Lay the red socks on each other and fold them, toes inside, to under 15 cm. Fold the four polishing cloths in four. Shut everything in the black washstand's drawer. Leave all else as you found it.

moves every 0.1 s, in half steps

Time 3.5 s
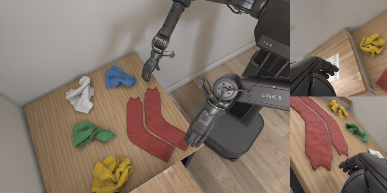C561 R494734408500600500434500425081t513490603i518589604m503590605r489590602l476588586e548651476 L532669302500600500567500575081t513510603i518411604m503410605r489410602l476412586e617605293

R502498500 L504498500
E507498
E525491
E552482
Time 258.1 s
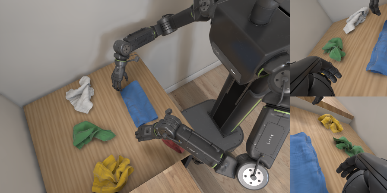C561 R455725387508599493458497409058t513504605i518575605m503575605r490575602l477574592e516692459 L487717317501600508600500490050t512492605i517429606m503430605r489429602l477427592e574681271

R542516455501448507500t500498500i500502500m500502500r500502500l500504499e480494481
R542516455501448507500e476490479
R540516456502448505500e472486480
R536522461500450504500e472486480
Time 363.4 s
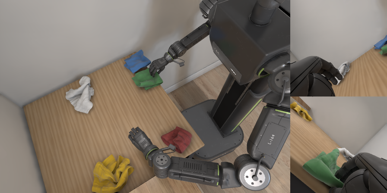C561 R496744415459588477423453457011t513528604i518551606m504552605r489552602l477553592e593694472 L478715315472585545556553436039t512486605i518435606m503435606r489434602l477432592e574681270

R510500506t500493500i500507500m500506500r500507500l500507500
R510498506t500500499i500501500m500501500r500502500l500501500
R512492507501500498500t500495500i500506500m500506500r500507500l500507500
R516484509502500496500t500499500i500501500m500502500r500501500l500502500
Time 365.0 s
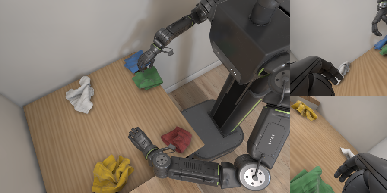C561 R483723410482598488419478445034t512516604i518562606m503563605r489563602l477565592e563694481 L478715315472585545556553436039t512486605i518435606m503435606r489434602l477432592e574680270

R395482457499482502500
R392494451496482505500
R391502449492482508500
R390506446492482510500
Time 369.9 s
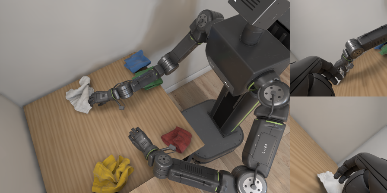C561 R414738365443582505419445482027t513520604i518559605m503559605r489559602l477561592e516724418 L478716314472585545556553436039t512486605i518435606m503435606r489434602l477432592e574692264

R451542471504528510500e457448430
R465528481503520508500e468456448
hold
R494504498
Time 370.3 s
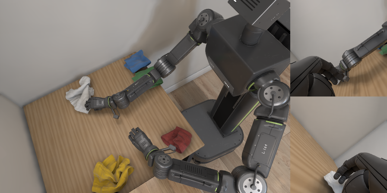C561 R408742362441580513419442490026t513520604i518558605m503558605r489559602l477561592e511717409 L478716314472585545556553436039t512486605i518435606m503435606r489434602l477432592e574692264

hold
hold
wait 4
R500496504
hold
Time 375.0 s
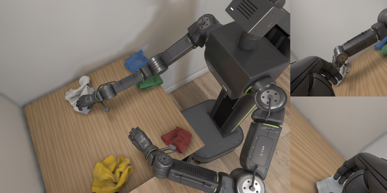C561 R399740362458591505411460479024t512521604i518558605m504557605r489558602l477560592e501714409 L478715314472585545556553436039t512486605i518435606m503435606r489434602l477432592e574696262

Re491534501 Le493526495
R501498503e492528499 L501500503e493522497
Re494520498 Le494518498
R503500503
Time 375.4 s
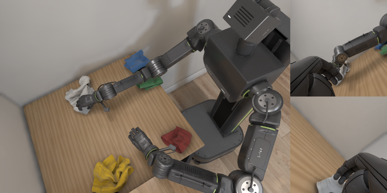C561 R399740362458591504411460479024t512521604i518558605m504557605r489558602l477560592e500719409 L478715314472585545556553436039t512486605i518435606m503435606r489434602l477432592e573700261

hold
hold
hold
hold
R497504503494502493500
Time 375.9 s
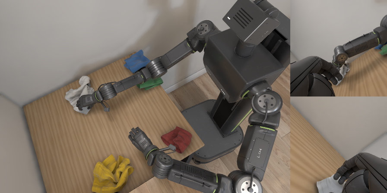C561 R399740363458591504411460479024t512521604i518558605m504557605r489558602l477560592e500720409 L478715314472585545556553436039t512486605i518435606m503435606r489434602l477432592e573700261

R493508501488504487500
R493512501488502487500
R497516501491500490500
R499516502494500493500
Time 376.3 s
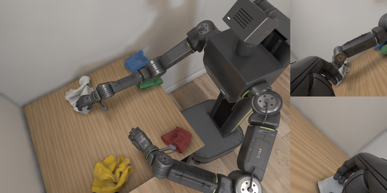C561 R398742362464593500408464482024t512521604i518558605m504557605r489558602l477560592e499718408 L478715314472584545556553436039t512486605i518435606m503435606r489434602l477432592e573700261

R501516503496500494500
R507514503500500489500
R514508503502500484500
R518508503505500478500
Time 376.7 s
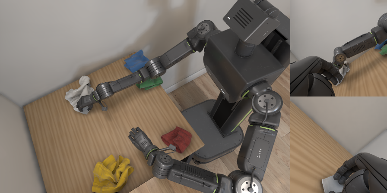C561 R399744363468595499407469482021t512524604i518558605m504557605r489558602l477560592e498717407 L478715314472584545556553436039t512486605i518435606m503435606r489434602l477432592e573700261

R521508502505500476500t501497501
R521506502504500474500t501495501
R521506502505500472500t501493502
R520508504505500472500t501492502
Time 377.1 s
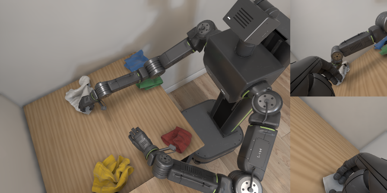C561 R402745363480598501404480481019t512526603i518558605m504557605r489558602l477560592e497714406 L478715314472584545556553436039t512486605i518435606m503435606r489434602l477432592e573700261

R518508503505500472500t501491502
Rt501491502
R510506502503500488500t501490502
R507506503t501489502
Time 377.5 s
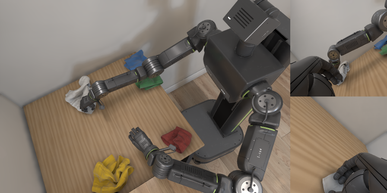C561 R404745363493600504402494481021t512524604i518558605m504557605r489558602l477560592e495709404 L478715314472584545556553436039t512486605i518435606m503435606r489434602l477432592e573700261

hold
Rt501490501
hold
hold
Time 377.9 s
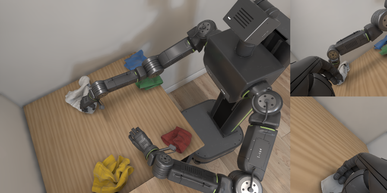C561 R405745363494600504402495481025t512519605i518558605m504557605r489558602l477560592e495709403 L478715314472584545556553436039t512486605i518435606m503435606r489434602l477432592e573700261

hold
Rt501494500
R503508503499500497500t501495500
R505508504499500493500
R505506504499500491500t501501500i500499500m500499500r500497500l500497500
Rt501512498i500494499m500497499r500494500l500494500
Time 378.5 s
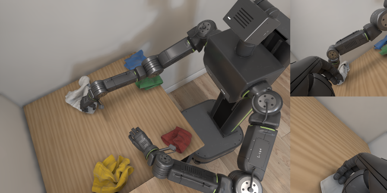C561 R405745363497600504402498481026t512519604i518557605m504557605r489558602l477559592e495707403 L478715314472584545556553436039t512486605i518435606m503435606r489434602l477432592e573700261

R505504504500500496500t502522494i500489497m500494498
Rt503526491i500487496m500493498r500496500l500496499
Rt502515495r500496500l500496499
R503500503t499485505i500508503m500504502r500503500l500503500
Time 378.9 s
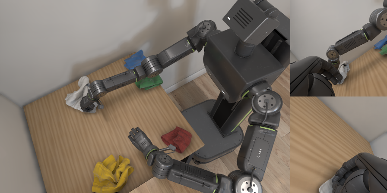C561 R405746363499600504402500481000t514540599i518548603m504550603r489552602l477553591e494707403 L478716314472584545556553436039t512486605i518435606m503435606r489434602l477432592e573700261

Rt498484506i500509503m500505502 L504498502
Ri500510503
Rt499495502i500504502m500500501r501500500l501500500
Ri500503501r500499500l500499500
Rt500498501i500501501m500498500l500497500
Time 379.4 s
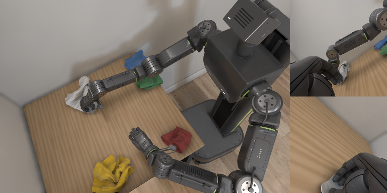C561 R405745363499600503402499481012t513528604i517552605m504554605r490554602l477556592e494706403 L478715314472584545556553436039t512486605i518435606m503435606r489434602l477432592e573700261

Rt500503500i500499500r500494500l500494500
Rt501510497i500495499m500497499r500494500l500494500
Rt502517494i500492497m500496498r500494500
Rt502520491i500489496m500494498l500497500
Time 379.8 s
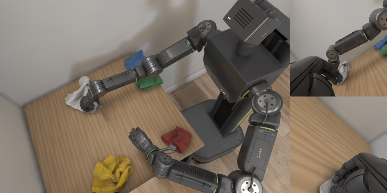C561 R405745363499600504402499481001t513536602i517548604m504551604r489548602l477550592e494706403 L478715314472584545556553436039t512486605i518435606m503435606r489434602l477432592e573700261

Rt502518491i499490496m500494498r500498500
Rt502514493i499491497
Rt500488505i500503502m500503502r500501500l500501500
Rt501496502i500499500m500501501r500498500l500498500
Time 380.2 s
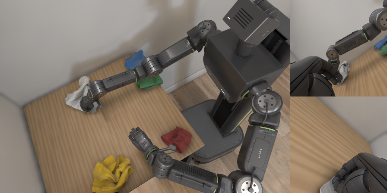C561 R405745363499600503402499481000t512541600i517547604m503547604r489547602l477549592e494707403 L478715314472584545556553436039t512486605i518435606m503435606r489434602l477432592e573700261

Rt500490504i501502501m500501502r500501500l500501500
Rt501499501i500501500m500501500r500498500l500498500
Rt502510497i500496499m500498499r500498500l500498500
Rt500501501i500499501m500497500r500496500l500494500
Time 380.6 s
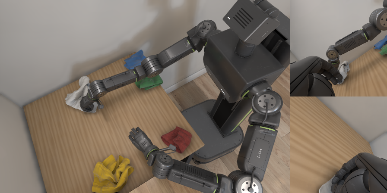C561 R405745363499600503402499481000t513538603i517546604m503548604r489545602l477547592e494707403 L478715314472584545556553436039t512486605i518435606m503435606r489434602l477432592e573700261

Rt500500501r500495500l500494500
Rt500500502i500498501m500497501r500495500l500494500
Rt500503501i500496501m500496501r500495500
Rt500504500i500496500m500496500
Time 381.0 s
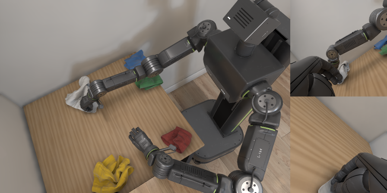C561 R405745363498600503402499481000t512537605i517545606m503544606r489540602l476540592e494706403 L478715314472584545556553436039t512486605i518435606m503435606r489434602l477432592e573700261

Rt500504499i500494499m500495500
Rt501507498m500497499
Rt503522491i499489495m500495497
Rt505535482i498482492m501491495
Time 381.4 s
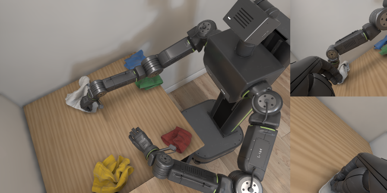C561 R405745363499600503402499481000t511539605i518543606m503542605r489538602l477540592e494706403 L478715314472584545556553436039t512486605i518435606m503435606r489434602l477432592e573700261

Rt507540476i498479489m501490494
Rt508536477
hold
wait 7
R513504505500500494500t506530481i498482491m500490495r500501500l500501500
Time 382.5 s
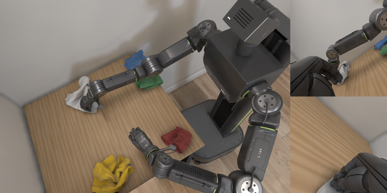C561 R405745363499600503402499481000t511544603i518542605m504542605r489538602l477540592e494706403 L478715314472584545556553436039t512486605i518435606m503435606r489434602l477432592e573700261

R523504507502500490500t504517491i498489495m500494497r500502500l500502500
R533504509503500486500t502494500i500503499m499504499r500506499l499510501
R537504511504500484500t502493501i501501500m500501500r500505500l500503499
R535504510502500484500t503488501i501507500m500506499r500507500l500508499
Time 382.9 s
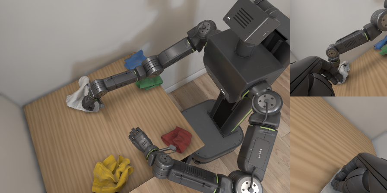C561 R408745364503600504402504481000t510542603i516544605m503545605r489541601l476545593e495709404 L478715314472584546556553436039t512486605i518435606m503435606r489434602l477432592e573700261

R532504507502500486500t502492502i501503500m500501500r500504501l501502499
R530502506503500486500t502488502i501510500m500506500r500508500l500507500
R529500508503500488500t501496500i501506500m500502500r500503500l500503500
R527498507503500488500t500492500i501512500m500507500r500508500l500507500e494500519
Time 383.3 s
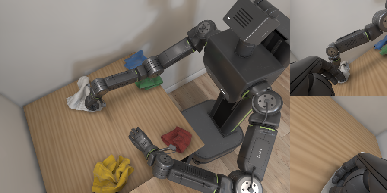C561 R413745365511599506403512481007t513530605i518550605m503549605r489550602l477551592e496710404 L478715314472584546556553436039t512486605i518435606m503435606r489434602l477432592e573700261

R527500507502500490500t500498500i500507500m500502500r500502500l500502500e486494533
R523500507t500493500i500511500m500507500r500507500l500507500e482490543
R521500507t500496500i499507500m500503500r500503500l500503500e484488543
R519502506t500491500i499511500m500508500r500508500l500509500e486490540
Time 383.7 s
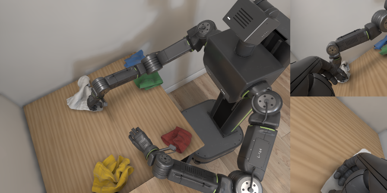C561 R417744365515599507403516481021t512524605i518560604m503555605r489555602l477557592e494710410 L478715314472584545556553436039t512486605i518435606m503435606r489434602l477432592e573700261

R519502506t500496500i499505500m500503500r500503500l500503500e490492535
R517502505t500492500i500509500m500507500r500507500l500508500e491492531
R517502507t500497500i500504501m500503500r500503500l500503500e493494527
R515502506t500492500i500508500m500508500r500508500l500508500e494492526
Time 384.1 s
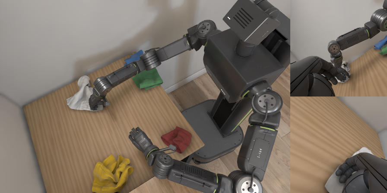C561 R419744366515599507403516481035t512517605i517568604m503562605r489562602l476564592e492709416 L478715314472584545556553436039t512486605i518435606m503435606r489434602l477432592e573700261

R516502504499500502500t500489500i500512500m500511500r500511500l500511500e496496526
R513506505498500510500t500489500i500512499m500511500r500511500l501508500e498504536
R511508505496500520500e501512544
R509512504494500526500i500507500l501501500e506520548
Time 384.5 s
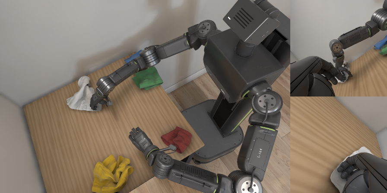C561 R421744366510599506402511481056t512507605i517579604m503572605r489573602l477573592e492710422 L478715314472584546556553436039t512486605i518435606m503435606r489434602l477432592e573701261

R509512504493498527500i501503501m500502500l500501500
R507510503496498520500i501499501
Ri501497501m500503501l500501500
R502506501498500504500i500495501
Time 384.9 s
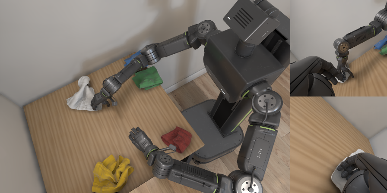C561 R421745366498600504402498481059t512506605i518581605m503574605r489574602l477574592e493712428 L479715314472584545556553436039t512486605i518435606m503435606r489434602l477432592e573701261

Ri500494500m500501500
Rt501499500i499495500m500499500
Ri500496500
Rt501502500i500497500m500497500r500498500l500498500
R500506500t501504500m500499500r500495500l500495500
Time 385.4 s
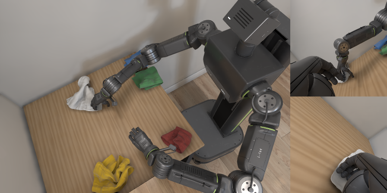C561 R421745366498600503402498481056t512505604i518574605m503574605r489574602l477575592e493712428 L478715314472584545556553436039t512486605i518435606m503435606r489434602l477432592e573701261

R497506501t501512500i500494500m500497500r500494500l500495500
R496506500500500504500t502525497i499487500m500494499
R494506500t503529495i499486499m500493499r500497500l500498500
R492508499t504536490i500482497m500489498r500496500l500496500
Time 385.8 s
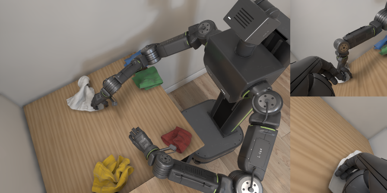C561 R421745366497600503402498481040t512515604i517566605m503569605r489568602l477570592e493712428 L479715314472584545556553436039t512486605i518435606m503435606r489434602l477432592e573701261

R492506499t502522493i500485497m500489499r500492500l500492500
R496504500499500502500t498483504i501503501m500498501r500497500l500497500
R496502500t498477508i501508503m500500502r500497500l500498500
R496502500499500502500t498478506i501511503m500503502
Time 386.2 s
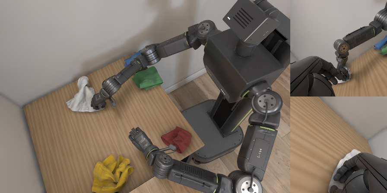C561 R420746366496600503402496481012t514532601i517554603m503560604r489563602l477564592e493712427 L478715314472584545556553436039t512486605i518435606m503435606r489434602l477432592e573701261

R494504500m500500501r500497500l500497500
R494506500t499489502m500498500
R496506500499500502500t499493502i500501501m500497500r500498500
R495506502t500500501i500498500m500499500r500494500l500494500
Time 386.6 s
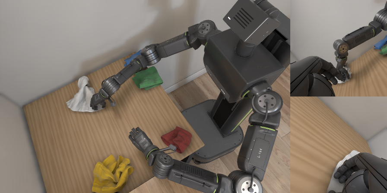C561 R419745365495600502402495481024t513524603i518560606m503560605r489560602l477562592e493712427 L478715314472584545556553436039t512486605i518435606m503435606r489434602l477432592e573701261

R495506502t501510498i499492498m500497499
R495508502501500503500t502523492i499486496m500494498r500495500l500495500
R493508501t504531486i499482494m500491497r500497500l500497500
R494504500500500504500t504526487i500485495m500491497r500497500l500497500
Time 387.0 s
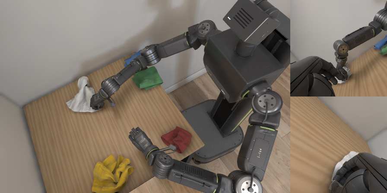C561 R417746365494600503402494481000t514539599i517550603m503554603r489554602l477556592e493712426 L478716314472585545556553436039t512486605i518435606m503435606r489434602l477432592e573701261

R496502500t502516491r500497500l500497500
Rt502512494i500490497m500497499r500497500l500497500
Rt501508497i499492498m500498500r500497500l500497500
Rt500503500i499495500m500499501r500497500l500497500
Rt499499501i500497500m500500501
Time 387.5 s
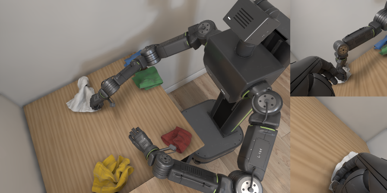C561 R417745365492600502402493481000t514539601i517550604m503550604r489549602l477551592e493712426 L478715314472584545556553436039t512486605i518435606m503435606r489434602l477432592e573701261

Rt499497502r500498500l500498500
Rt499497502i500498500r500498500l500498500
Rt499496502i500499501m500501501
Rt500496501i500500501
hold
Rt500495501i500502500r500502500l500502500
Rt500495502r500501500
Rt500500501i500499500m500499500r500499500l500499500
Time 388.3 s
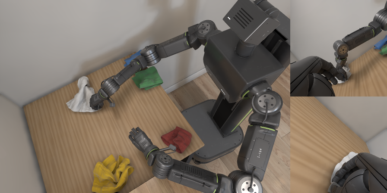C561 R417745365492600502402493481003t513534602i517549604m503551605r489548602l477550592e493712426 L478715314472584545556553436039t512486605i518435606m503435606r489434602l477432592e573701261

Rt501506498i500496499m501498499
Rt501511496i500493498m501496499r500498500
Rt502517492i499489496m500495498l500498500
Rt503520490i499488495m500495498r500499500l500499500
Rt504526485i499484493m500493497r500499500
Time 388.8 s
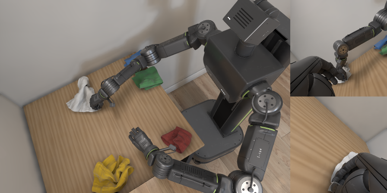C561 R417745365492600502402493481000t513537602i517548604m503549604r489546602l477547592e493712426 L478715314472584545556553436039t512486605i518435606m503435606r489434602l477432592e573701261

Rt504527483i499483492l500499500
Rt504527483i499482492m501492497r500499500
Rt504527483r500499500l500499500
R502504501r500498500l500499500
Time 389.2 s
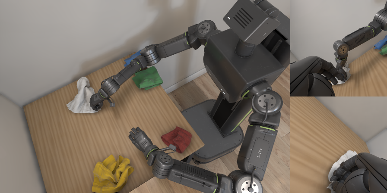C561 R417745365492600502402493481000t514540601i521547604m504547604r489545602l477546592e493712426 L478715314472585545556553436039t512486605i518435606m503435606r489434602l477432592e573701261

Rl500499500
Ri495482492m500492496l500499500
Rl500499500
Rt504526483
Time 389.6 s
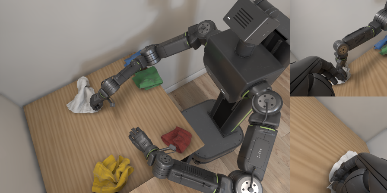C561 R417745365492600502402493481000t514540601i520547605m504547604r489544602l477545592e493712426 L478715314472584545556553436039t512486605i518435606m503435606r489434602l477432592e573701261

Rr500499500l500499500
Ri497481491
R501502503500500500500t504527483
R503492503497498503500
R507480505496496505500
R508470506495494507500
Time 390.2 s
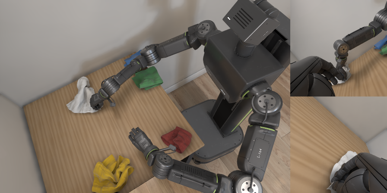C561 R417745365491600501402492480000t513540602i518547605m504547604r489543602l477544592e493712427 L478716314472584546556553436039t512486605i518435606m503435606r489434602l477432592e573701261

R509462504495494507500
R509460504494492508500
R509458504492492508500
R513452505489488511500
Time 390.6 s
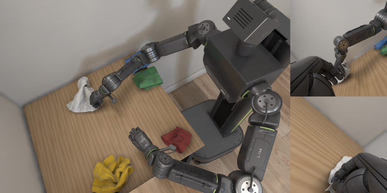C561 R418739366487599498404487476000t513540602i518547605m504547604r489543602l477544592e493712431 L478715314472584545556553436039t512486605i518435606m503435606r489434602l477432592e573701261

R517446505487486512500
R519440506483484515500
R519444506484484513500
R514460503t505527482
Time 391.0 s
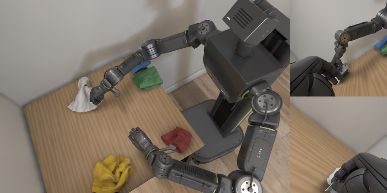C561 R420730366481598489407478470000t513540602i518547605m504547604r489543602l477544592e494712437 L478715314472584545556553436039t512486605i518435606m503435606r489434602l477432592e573701261

hold
hold
hold
hold
hold
